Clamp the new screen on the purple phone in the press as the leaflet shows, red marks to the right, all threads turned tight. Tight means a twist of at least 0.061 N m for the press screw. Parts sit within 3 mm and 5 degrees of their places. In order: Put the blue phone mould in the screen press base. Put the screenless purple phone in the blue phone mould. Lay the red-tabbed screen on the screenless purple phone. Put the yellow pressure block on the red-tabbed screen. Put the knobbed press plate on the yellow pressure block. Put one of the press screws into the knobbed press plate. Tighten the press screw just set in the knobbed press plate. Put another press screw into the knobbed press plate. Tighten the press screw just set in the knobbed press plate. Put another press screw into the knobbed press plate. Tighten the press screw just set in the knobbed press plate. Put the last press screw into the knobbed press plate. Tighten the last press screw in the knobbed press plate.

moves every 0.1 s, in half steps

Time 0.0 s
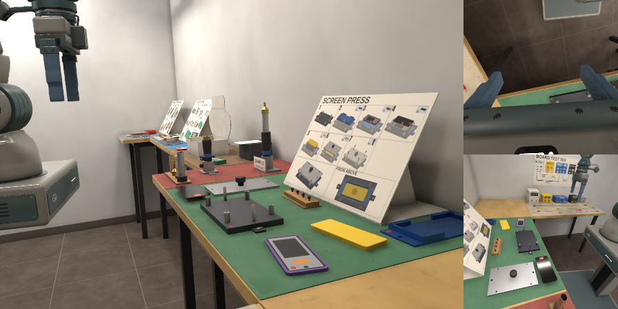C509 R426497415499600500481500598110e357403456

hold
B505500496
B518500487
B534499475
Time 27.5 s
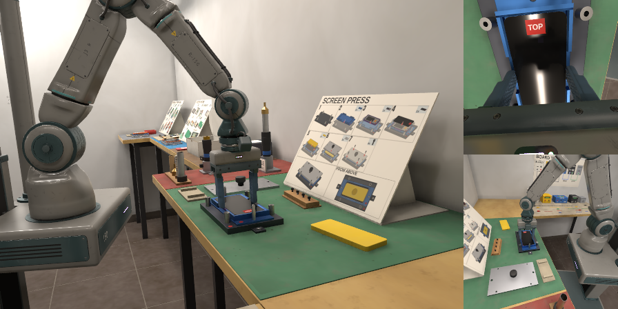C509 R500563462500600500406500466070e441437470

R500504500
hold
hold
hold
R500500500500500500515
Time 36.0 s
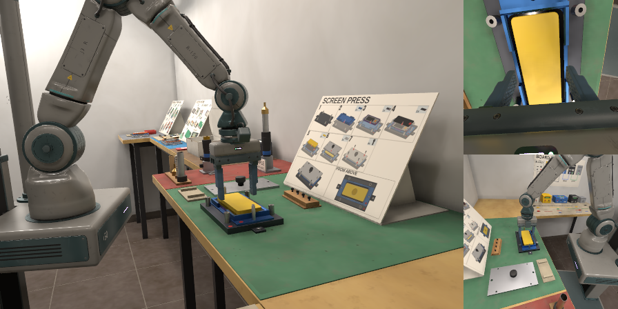C509 R500556464500600500405500470070e438435471

R502464554500536500500
R503480558500542500500
R503492561501544502500
R503498561501546502500
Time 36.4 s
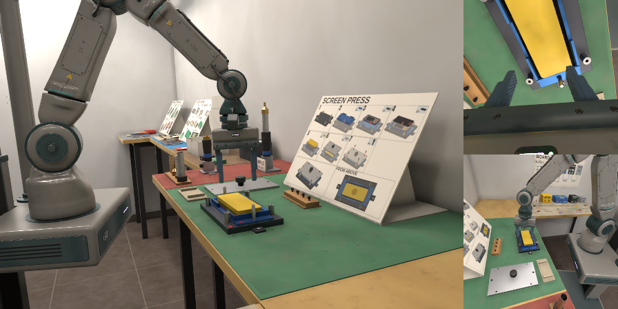C509 R500551476500600500400500499070e434434476

R501500562500546500500
R502500564500544500500e499506538
R502500564500544500500
R502500564500546500500
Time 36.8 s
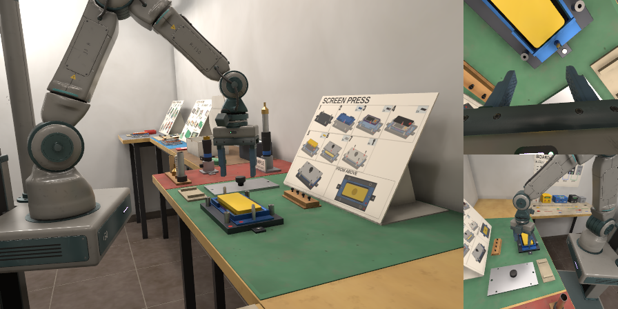C509 R501551490500600499406500533070e434435484

R503500561500546500500
R503500561500544500500
R501500562500544500500
R501500562502544499500
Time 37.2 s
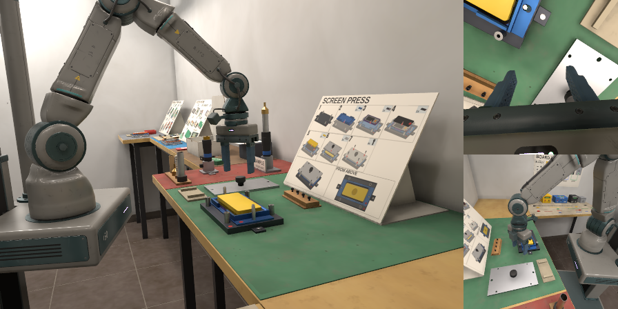C509 R502551504500600499422501563070e434437491

R504500563502546499500
R504502563501546502500
R504502563501544502500
R503506561500544500500e497518545
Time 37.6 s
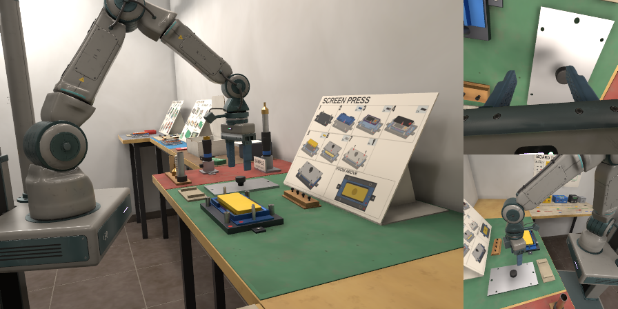C509 R503551518500600500448500586070e434440499

R500514558500536500500e498522547
R502524554500526500500
R502524533502516499500
R500520513
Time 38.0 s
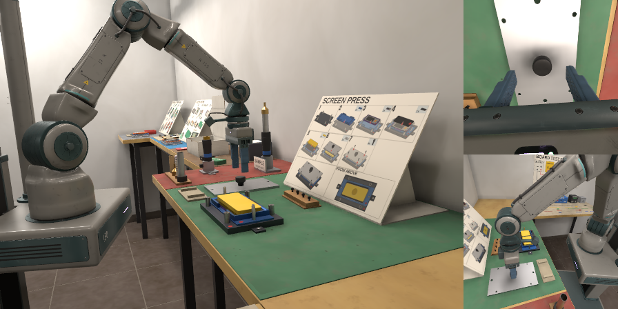C509 R503556529500600499468501595070e435445507

R498512501
R502504499500500500500
hold
hold
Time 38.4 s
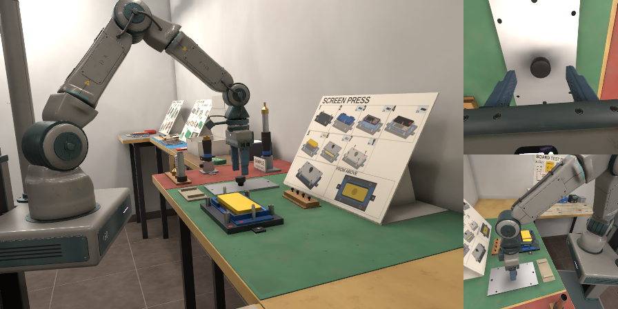C509 R503557529500600499468501595070e435446508

R499510498500500500481
R499522498
R500530500
R498530501
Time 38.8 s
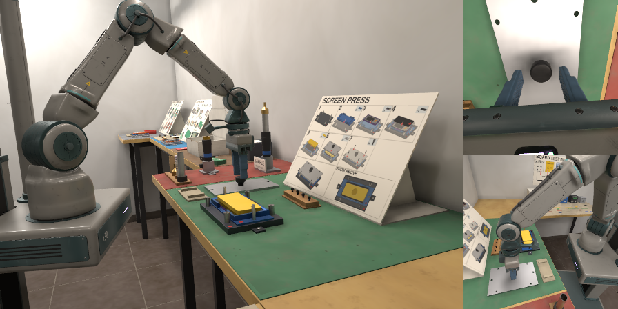C509 R503561529500600499468501595051e437447509

R498522501500498500500
R499514498
hold
R502502499
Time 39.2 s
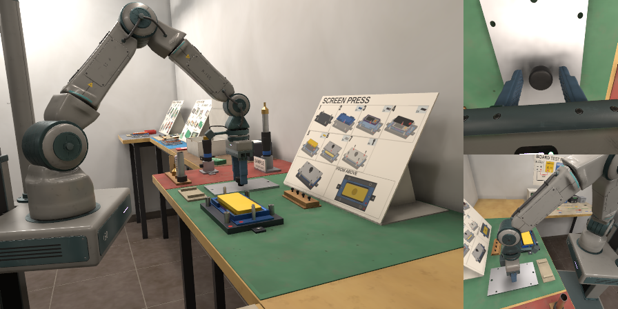C509 R503565529500600499467501595051e438449510

hold
hold
R500500500500500500472
hold
hold
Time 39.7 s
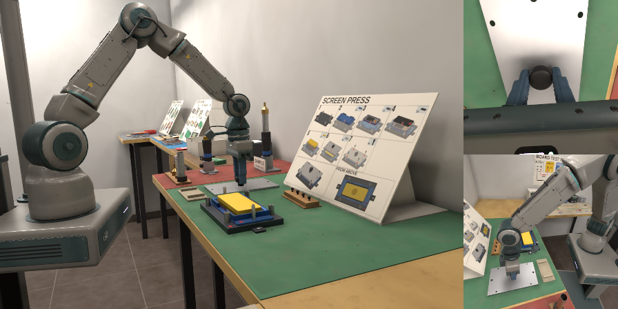C509 R503565529500600499467501595031e438449510

hold
R500498500
R500486500
R500468500500502500500
R500442497500510500500
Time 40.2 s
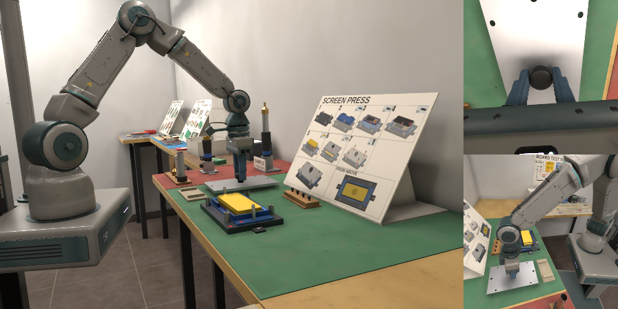C509 R503561529500600499469501595031e437447509

R499424490500520500500
R499426480500530500500
R498438467500536500500
R498456454500540500500
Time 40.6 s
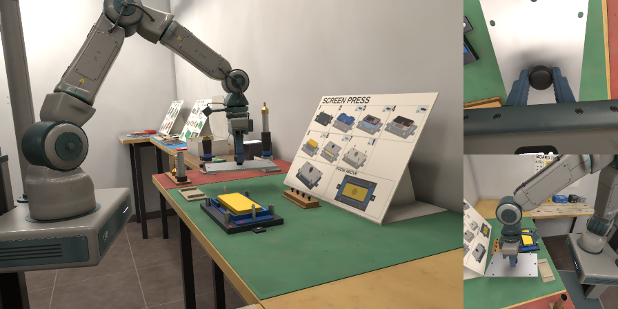C509 R503546523500600499492501600031e431442504

R497470444500540500500
R497482439500540500500
R499490438500540500500e491490487
R498496436500540500500
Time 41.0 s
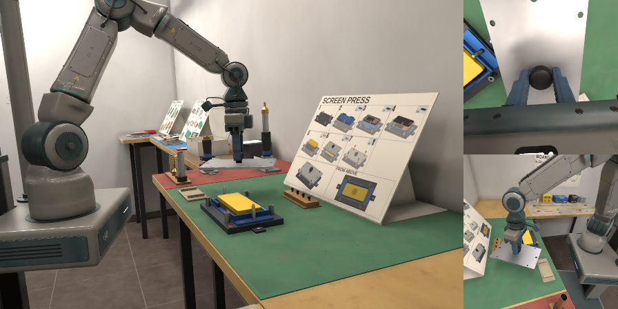C509 R502544510500600499523501597031e428438500

R496496437500540500500
R496496434500540500500
R496496434498540501500
R498498436498540501500
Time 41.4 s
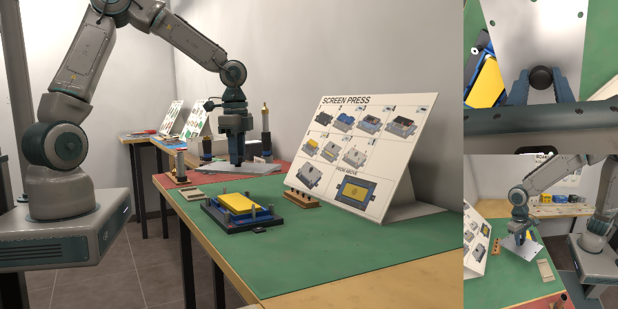C509 R501544496499600499552501585031e428437497

R498496436500538500500
R496496434499538498500
R498496436499540498500
R496496437500540500500e506500495
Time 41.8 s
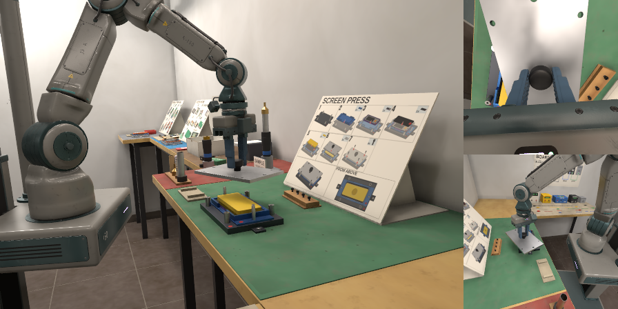C509 R501544484500600499572501569031e428436493

R498498436500540500500
R496500434500540500500
R498504436500538500500
R497512439499530498500
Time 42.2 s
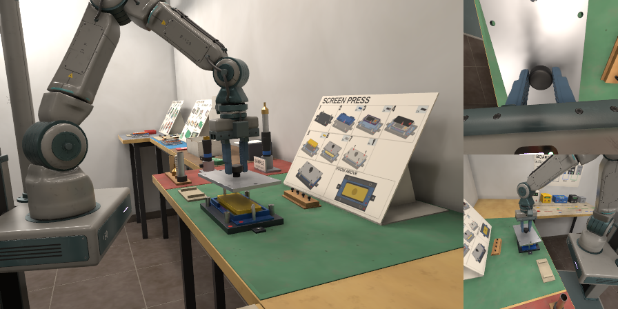C509 R500545468500600499591501541031e430436492

R498518449499522498500
R498520470
R498518489500502500500
R499508498
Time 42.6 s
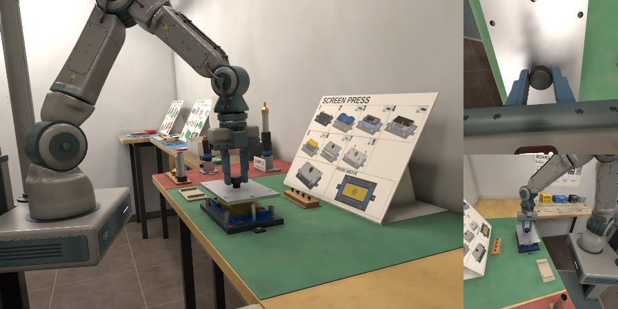C509 R499550462500600499594501535031e434438491

hold
R500496500500500500500
hold
R500498500
R502502499
R503510500
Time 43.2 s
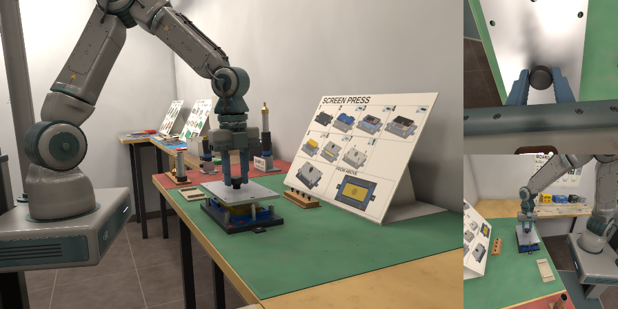C509 R499550462500600499594501535031e435438492

R501518502
R498524501
R499518498
R500510500
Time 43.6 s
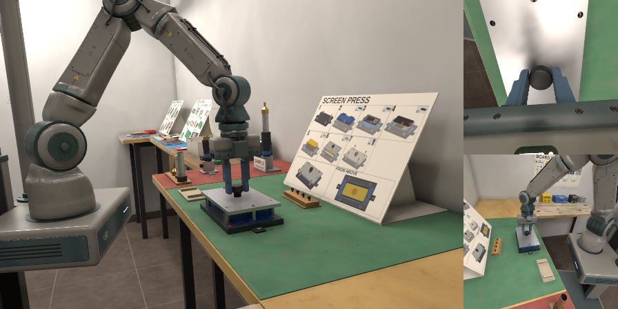C509 R500555462500600499594501535031e438440492

hold
hold
R500496500
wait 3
R500500500500500500515
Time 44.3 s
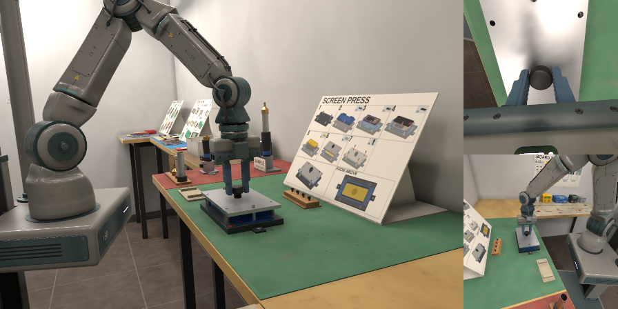C509 R500555462500600499594501535031e439440492

hold
hold
hold
R499496498
R499486498
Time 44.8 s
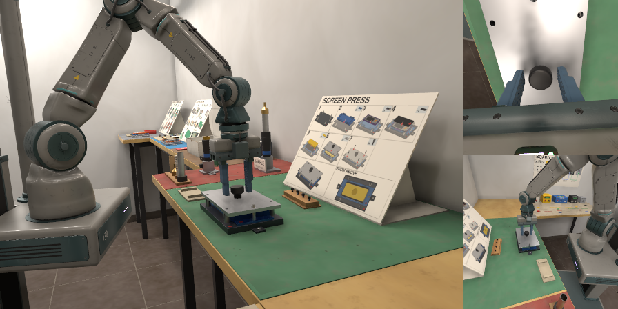C509 R500555462500600499594501535046e438440492

R504472502500494500500
R518456506500478500500
R532452509500460500500
R543466513500448500500
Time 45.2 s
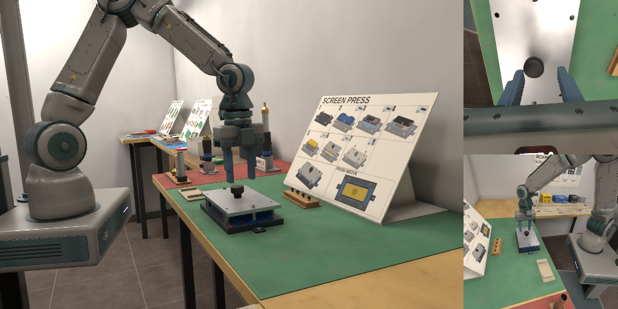C509 R502548463500600499589501545046e436438490

R550480515500442500500
R556492515500438500500
R556496515500438500500
R557498517500438500500
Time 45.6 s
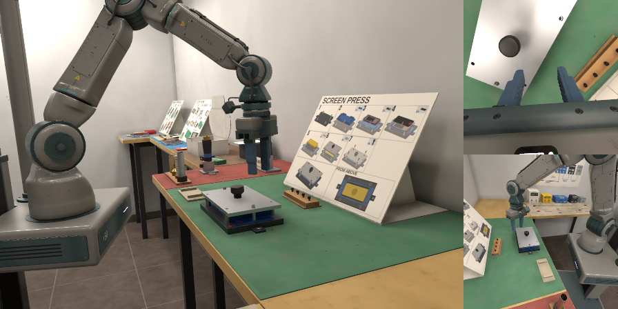C509 R515544467500600499556501583046e442441488

R557500517500438500500
R557500517500438500500
R557500517500438500500e538526499
R556502515500438500500
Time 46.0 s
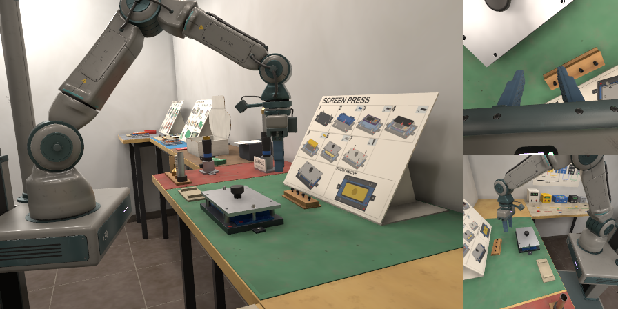C509 R527544470500600499512501599046e450446487

R554506517500438500500
R553514515502438499500
R549524514502438499500
R542536512500438500500
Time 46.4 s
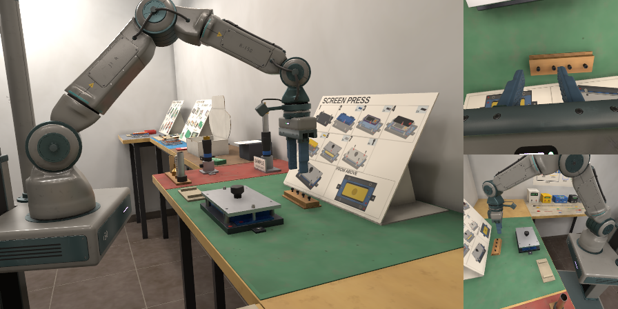C509 R538546473500600499471501596046e459452485

R532544509500444500500
R519550507502456499500
R511546504502468499500
R503534500
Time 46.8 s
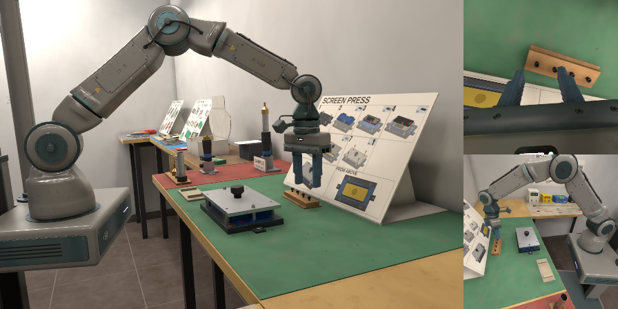C509 R544557475499600500435500576046e466459482

R500520500500496500500
hold
R500502500
hold
hold
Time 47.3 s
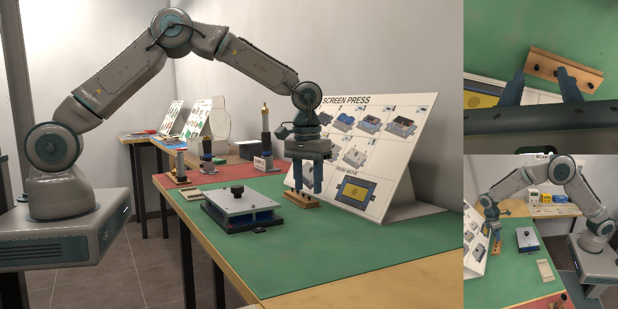C509 R544560475499600500434500575046e467460482

R500498500500500500476
hold
hold
hold
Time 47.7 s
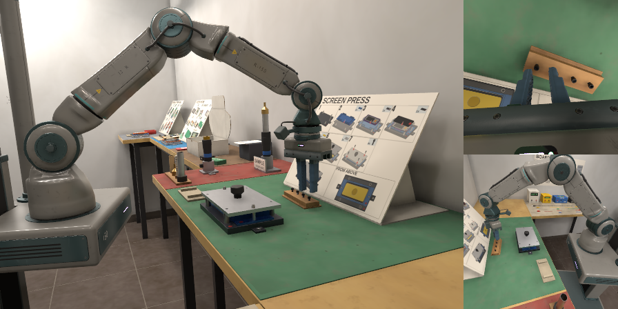C509 R544560475499600500434500575022e467459482

R500504500
R500514500499500498500
R500520500
R500518500
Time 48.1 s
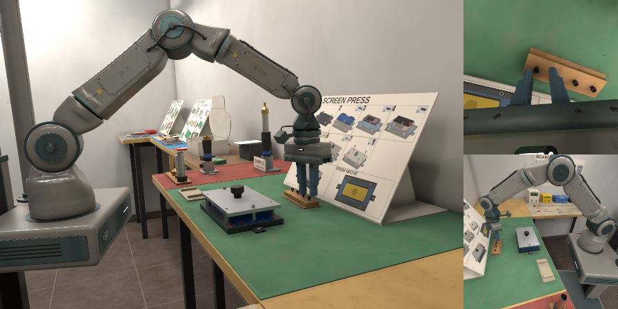C509 R544563475500600499434501575022e467460483

R500514500
hold
hold
R498498501
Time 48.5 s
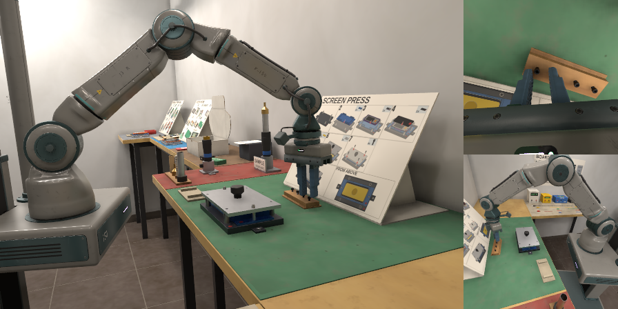C509 R544563475500600499434500575022e468461482

R499488498
R499484496
R502486493
R501502492
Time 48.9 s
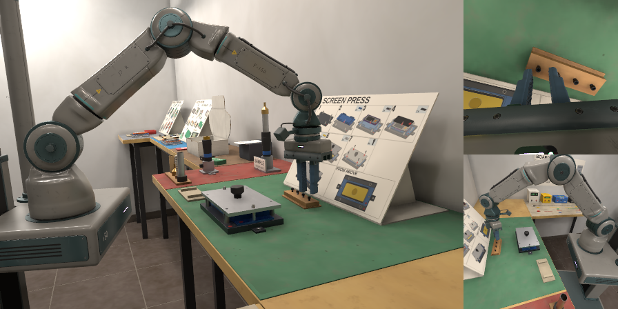C509 R544561474500600499434501575022e467460482

R501516492e507510505
R500520494
R502514499
R500508500
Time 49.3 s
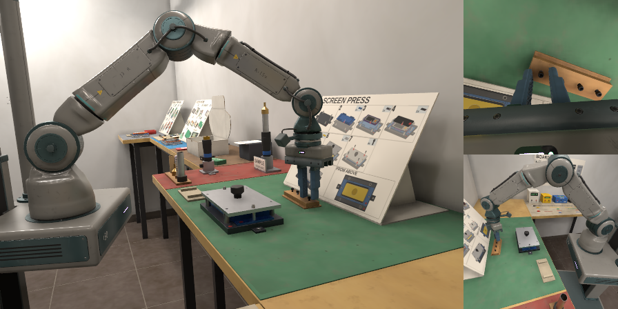C509 R544564473500600499434501575022e468461483

hold
hold
hold
R500498500500500500478
hold
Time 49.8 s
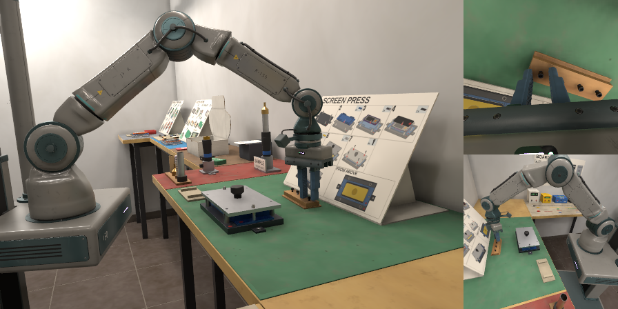C509 R544564473500600499434501575022e468461483

hold
hold
R499498498
R499486498
R499472498500496500500
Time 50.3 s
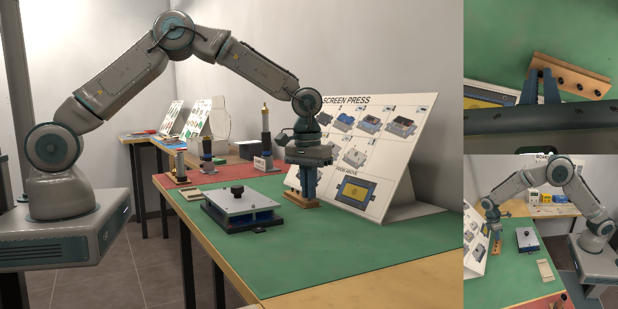C509 R544563473500600499434501575007e468461483

R497458497500478500500
R493452492500456500500
R485456486500442500500
R479464481498438501500
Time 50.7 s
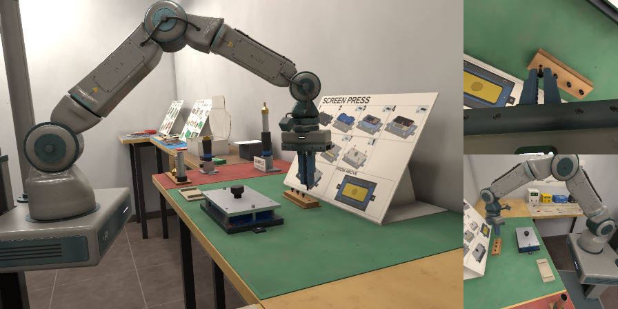C509 R542554472500600499415501553007e463455479

R472474477498436501500
R469480474501434502500
R468488472501434502500
R468492469500436500500
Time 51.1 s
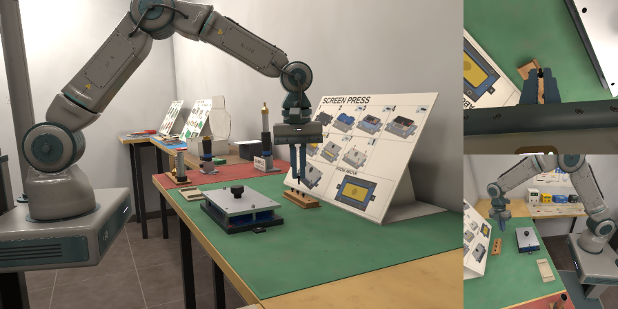C509 R536549466500600499400500506007e458449472

R467496471500436500500
R465498469500436500500
R467500471500434500500e479482479
R467500471498434501500
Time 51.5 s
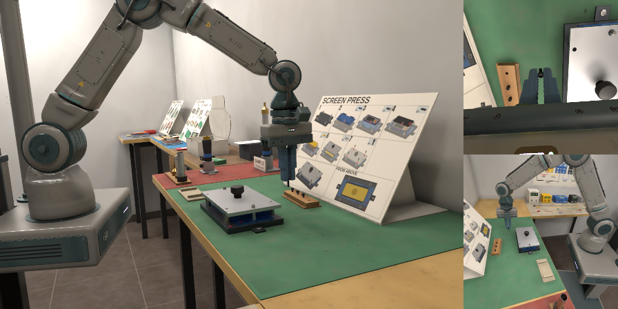C509 R528549460500600499409500458007e453445466

R467502471498436501500
R467504468500436500500
R465508469501440502500
R468512472501450502500
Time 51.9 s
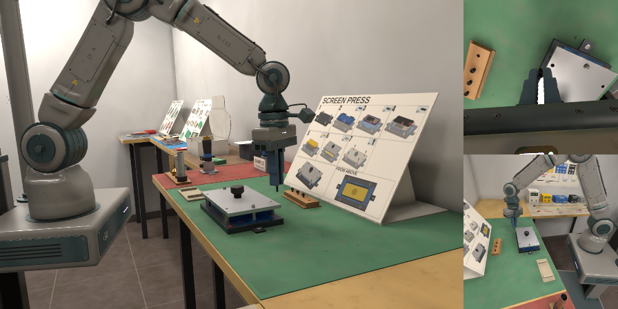C509 R521550453499600499439499421007e448441460

R479516481500470500500
R489516491500488500500
R496510498
hold
